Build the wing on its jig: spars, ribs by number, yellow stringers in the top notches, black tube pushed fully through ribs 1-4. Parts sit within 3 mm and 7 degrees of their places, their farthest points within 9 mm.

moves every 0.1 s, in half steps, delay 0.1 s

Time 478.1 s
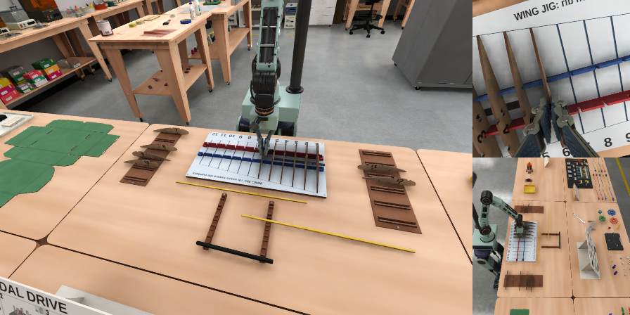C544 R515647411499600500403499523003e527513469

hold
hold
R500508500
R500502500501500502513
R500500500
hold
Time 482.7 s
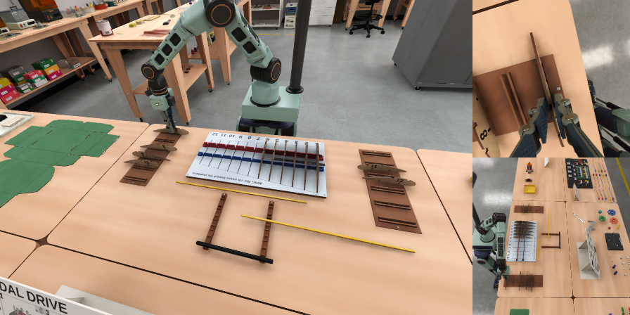C544 R410649463499600500524500597010e483531452

hold
hold
hold
R500492500
R500482500
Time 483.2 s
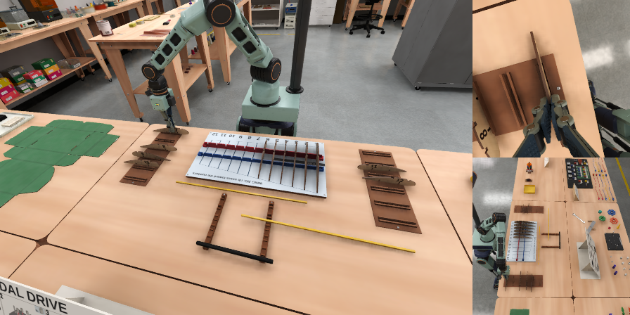C544 R410649463499600500524500597003e483531452

R510462493500494500500
R528438482499484498500
R555434468500474500500
R583456454500462500500
R603480444501452498500
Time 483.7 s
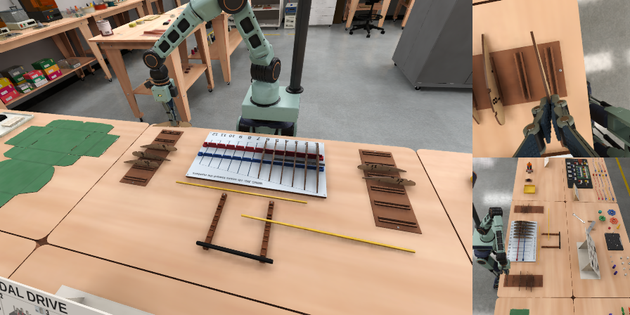C544 R418636458498600500509500600003e493524456

R606494441501448498500
R612498440501446498500
R612500440499446498500
R612500440499446498500
R614500441499446498500
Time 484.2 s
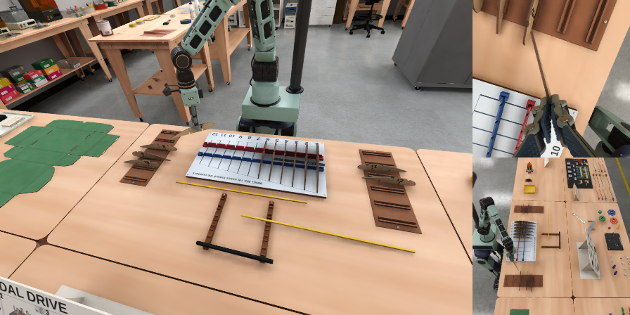C544 R448635442498600500461499592003e512513469

R614500441501448498500
R613500443499448498500
R613500443499446498500
R613500443499446498500
R612502446501448498500
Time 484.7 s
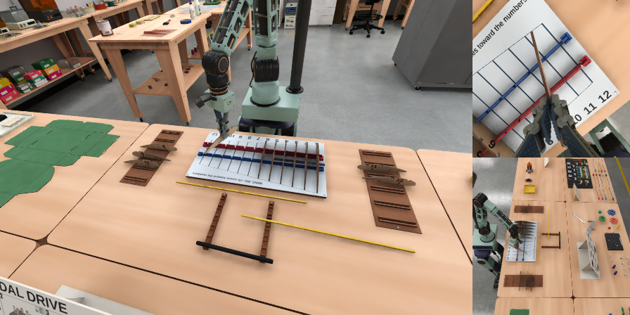C544 R478635426498600500421498561003e519510481

R612506446501450498500
R597512452499456498500
R573518463499466498500
R546516479499478496500
R520510490
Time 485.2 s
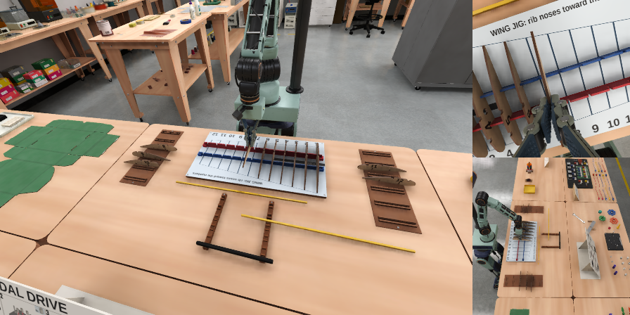C544 R503638414498600501403498525003e524510478

R505506496499498498500
hold
hold
hold
R499508502498500501500
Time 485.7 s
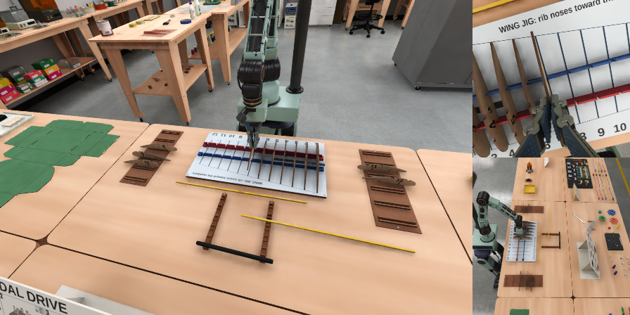C544 R505639413499600500403499523003e524511476

R499518504
R499528504
R498534501
R498532501
R498526501
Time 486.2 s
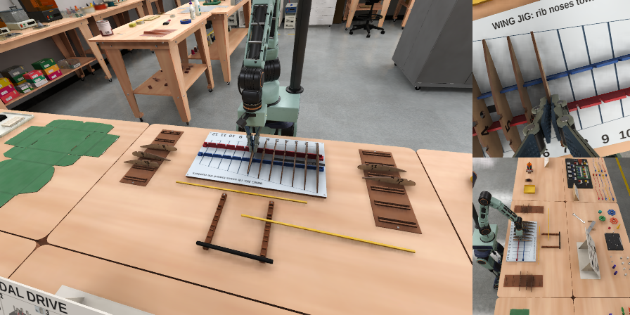C544 R505645414499600499403499523003e525512472

R499520502e509506481
R498514501
R500514500
hold
hold
R498508501
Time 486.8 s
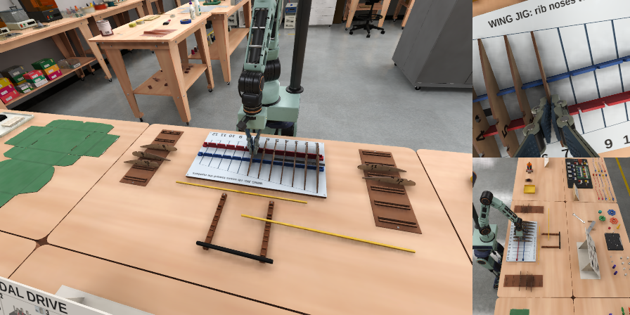C544 R505647414499600499403500523003e526513469

R498502501500500500513
hold
R500500500
hold
R500496500
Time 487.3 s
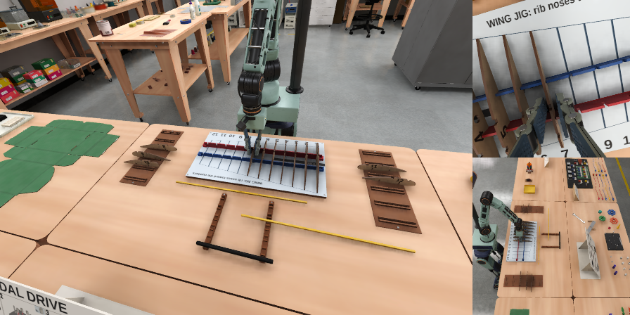C544 R504648414499600499403500523019e526513469

R500486500
R500472500
R500456500
R496450499500502500500
R476464503500512500500
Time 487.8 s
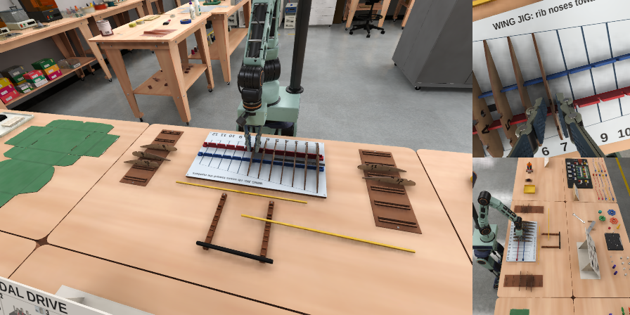C544 R505642414499600499403500523019e525511475

R450486508502522499500
R416498511502536499500
R390502514500548500500
R376502518500554500500
R372500519501554502500
